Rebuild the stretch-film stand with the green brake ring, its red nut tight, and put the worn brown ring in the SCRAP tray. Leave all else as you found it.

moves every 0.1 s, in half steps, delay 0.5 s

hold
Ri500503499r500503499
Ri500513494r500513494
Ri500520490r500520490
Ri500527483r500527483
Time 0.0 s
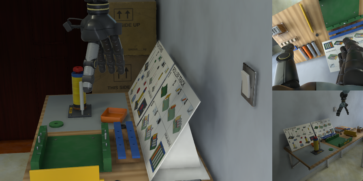C518 R477589560500600500529500596152t500408676i530590678m500590678r470590678e391443571

Ri500521485r500521485
Ri500514489r500514489
Ri500507494r500507494
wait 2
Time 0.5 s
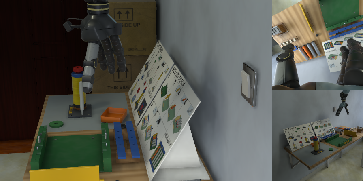C518 R477589560500600500529500596152t500408676i530606671m500590678r470606671e391443571

R497500514500502500500t500504500m500497500
R491502536500508500500t500507500m500493500
R484502566500512500500t500510500m500490500
R478502591500516500500t500510499m500490499
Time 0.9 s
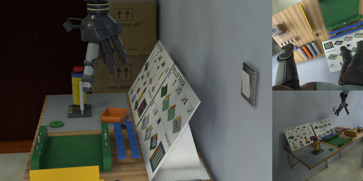C518 R477589560500600500529500596152t500407676i530624658m500590678r470624658e391443571

R476504603500520500500t500510499m500490499
R477504605500520500500t500508500m500490500
R477504605500520500500t500506500m500490500
R475502606500520500500t500506500m500489500e480498571
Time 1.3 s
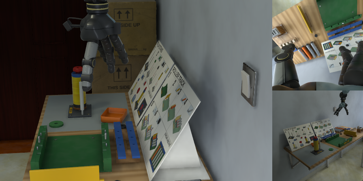C518 R476589565500600500532500595148t500413676i530624657m500584679r470624657e390443573

R474504607500520500500t500507500m500489500e480500571
R474504607500520500500t500508500m500489500e479502566
R474504604500520500500t500508500m500489500e480504564
R476504603500520500500t500508500m500489500e479508562
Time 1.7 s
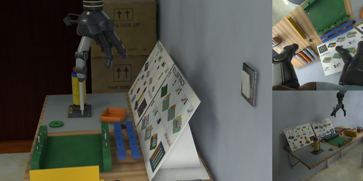C518 R470590587500600500546500589124t500424676i530624657m500571678r470624657e387441585

R475504606500520500500t500509499m500489500e479510562
R475504606502520499500t500509499m500495500e477510563
R475504606502520499500t500509500m500495500
R475504606500520500500t500509500m500496500
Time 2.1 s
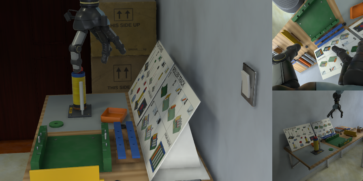C518 R465591610500600500559500581103t500432676i530624657m500558678r470624657e383441599

R475504606500520500500t500509500m500496500
R477504605502520499500t500510500
R474504604502520499500t500503500i500499501m500493499r500499501
R474504604500520500500t500512499i500494505m500479496r500494505
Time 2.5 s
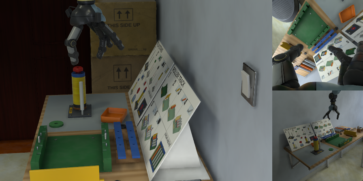C518 R460592630500600500570500572084t500440676i530624657m500547678r470624657e378443613

R475504606500518500500t500502500i500501500m500501500r500501500e472528561
R475506606500518500500t500502500e472530561
R475504606502520499500e473530556
R475504606502520499500e474532553
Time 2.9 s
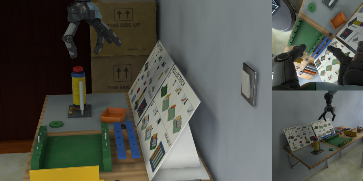C518 R454593656500600500581500558069t500451676i530624657m500543678r470624657e373447626

R477504605502520499500e475536552
R475504606500520500500e475540552
R474504604502520499500e477542551
R475504602502520499500e479542546
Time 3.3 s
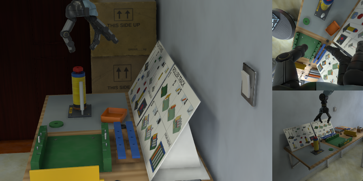C518 R449594679500600499589500545062t500455676i530624657m500540678r470624657e367452639

R478504588502516499500e484540540
R482502571503512501500e486534532
R488500549503510501500e492524521
R493500530500506500500e496516512
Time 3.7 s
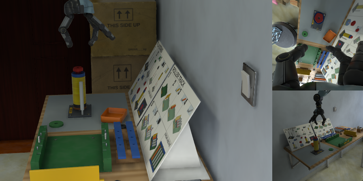C518 R443595702500600499595500531064t500455676i530625657m500543678r470625657e362461651

R496500516
R498502508502502499500
hold
hold
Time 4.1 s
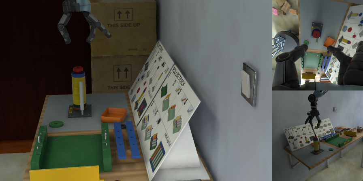C518 R439596720500600500598500519064t500455676i530625657m500543678r470625657e358469660

hold
hold
R499506498500520500500t500502500m500498500
R498512497500546500500t500505500m500495500
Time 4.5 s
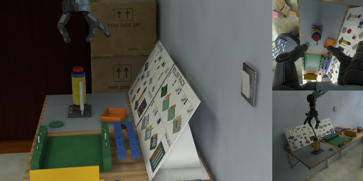C518 R438596724500600500599500517064t500455676i530625657m500543678r470625657e357472662

R496520498500568500500
R496524498500584500500t500505500m500495500
R495528496501592502500t500506499i500498502m500492499r500498502e477528528
R496530493500592500500t500501500i500501500m500499500r500501500
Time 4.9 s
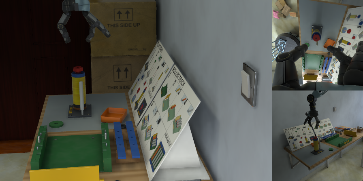C518 R438596723500600500599500515064t500455676i530625657m500543678r470625657e357472662

R497528495500592500500
R497528495500592500500t500499501m500502501
R497526495502592499500
R494528494502592499500
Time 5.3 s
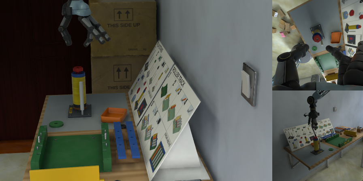C518 R438601723500600500592500461054t500460676i530625657m500537678r470625657e354475666

R495526496500590500500e475534524
R497526495500590500500
R495528496500588500500
R499528494500586500500
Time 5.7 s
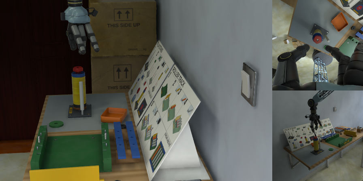C518 R437607722499600500546500411053t500461676i530624657m500537678r470624657e350481671

R497526495500584500500
R498522497500572500500e482530516
R498516497500556500500
R498510497500538500500
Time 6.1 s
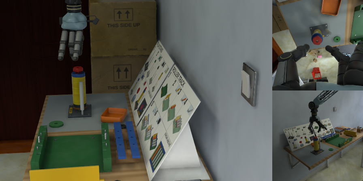C518 R436613721500600500478500402052t500461676i530624657m500537678r470624657e345488676

R499506498500522500500
R499502498500512500500
R499502498
R501500497500502500500
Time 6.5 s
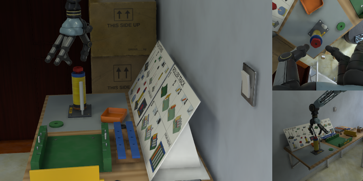C518 R436619720500600500428500430052t500461676i530624657m500537678r470624657e342495679

hold
hold
hold
R503514505
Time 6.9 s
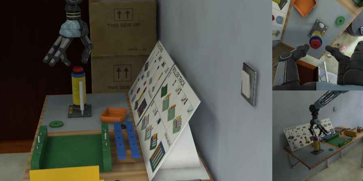C518 R436620720500600500418500443052t500461676i530624657m500537678r470624657e341497680

R506528510499498498500
R505534509
R501528506
R501518502
R500512500t500503500m500498500
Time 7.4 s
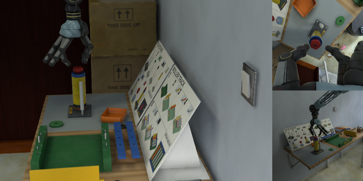C518 R436620720500600500418500443052t500461676i530624657m500537678r470624657e341497680

R500508500t500506500m500494500
hold
R500500500t500506500m500494500
Rt500506500m500495500
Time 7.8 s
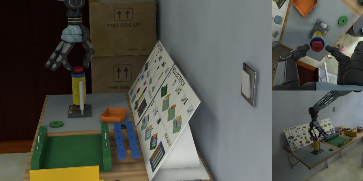C518 R437626721500600499418500443052t500461676i530624657m500537678r470624657e343502681

Rt500501499m500498499
Rt500508497i500499501m500487496r500499501
R499500498500496500500t500516494i500495504m500475491r500495504
R499498498500474500500t500522492i500491507m500467487r500491507
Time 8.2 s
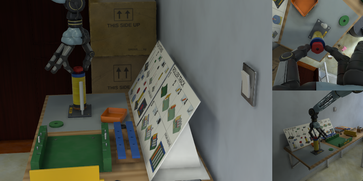C518 R437628722500600500418500443046t500464676i530624657m500533678r470624657e344503681

R499498498500450500500t500521493i500492506m500469488r500492506
R499498498500430500500t500521493i500492506m500469488r500492506e526470482
R501498497500416500500i500492505r500492505
R500498500500412500500i500492505r500492505
R500498500500412500500i500492505r500492505
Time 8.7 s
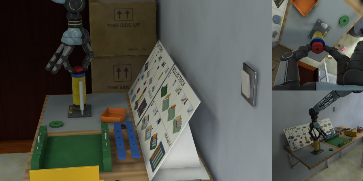C518 R437629722500600500418500442039t500468676i530624658m500530678r470624658e344504681

R500498500500412500500i500492505r500492505
R500498500500410500500i500492505r500492505e521482485
R500498500500410500500i500492504r500492504
R500498500500410500500
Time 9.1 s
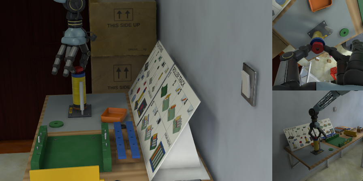C518 R437629722500600500455500411036t500469675i530612667m500528677r470612667e348498678

R500498500500410500500
R500498500500408500500i500497501r500497501
R500498500500408500500e525486480
R500498500501408502500
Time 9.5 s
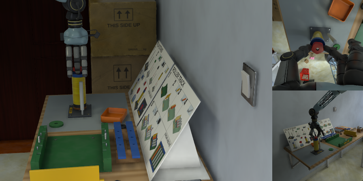C518 R437628722500600500520500402036t500469675i530602673m500528677r470602673e353494674

R499498498498406501500
R499498498498406501500
R499498498500406500500e525490480
R499498498501406502500
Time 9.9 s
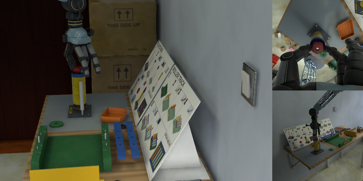C518 R437628722500600500578500437036t500469675i530596676m500528677r470596676e359490670

R497498499500406500500
R497500499500406500500
R497500499498404501500
R499500498498402501500
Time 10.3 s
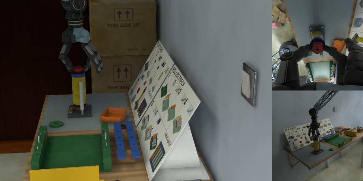C518 R437628722500600500600500503036t500469675i530595676m500528677r470595676e365488665

R499500498500402500500
R496500498501402502500e526498477
R496500498498402501500
R496500498498402501500
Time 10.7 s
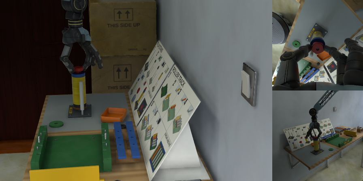C518 R437628722500600500574500568036t500469675i530595676m500529677r470595676e371486660

R496500498498402501500
R498500497498404501500
R498500497500404500500
R496500498500406500500
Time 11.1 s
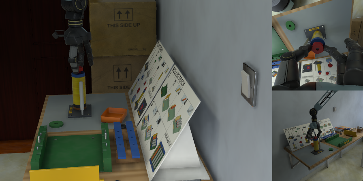C518 R437628722500600500509500600036t500469675i530595676m500529677r470595676e377485655

R498500497498406501500
R498500497498406501500
R498500497500406500500
R498500497500406500500
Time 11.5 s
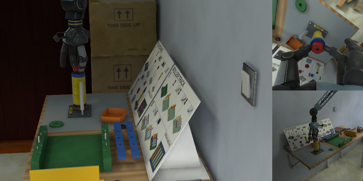C518 R437628722500600499439501579036t500469675i530595676m500529677r470595676e383486649

R498500497500406500500t500513496m500479493
R498502497498408501500t500503499m500495499e520512479
R498502497500410500500t500499500m500501500
R498502497500424500500
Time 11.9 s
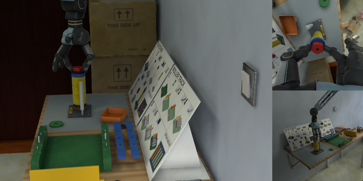C518 R437628722500600500404501528036t500469675i530595676m500528677r470595676e389488643

R498502497500444500500m500501500
R497500499500468500500t500500499m500501500
R497500499500488500500t500497500m500504500
R499500498t500495500i500512494m500506500r500512494
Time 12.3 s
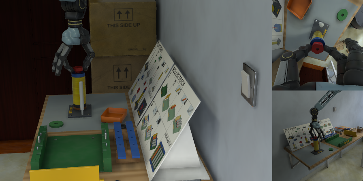C518 R437628722500600500413500451037t500468675i530595676m500528678r470595676e395490638

Rt500494500i500520489r500520489
Ri500520488r500520488
R500500500500516500500t500499500i500517488r500517488
R500498500500538500500i500511491r500511491
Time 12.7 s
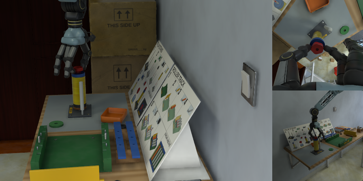C518 R437628722501600500442501419041t500466675i530595676m500530678r470595676e398492635

R500498500500560500500i500508494r500508494
R500498500500578500500
R500498500500588500500i500502498
R502498499500592500500
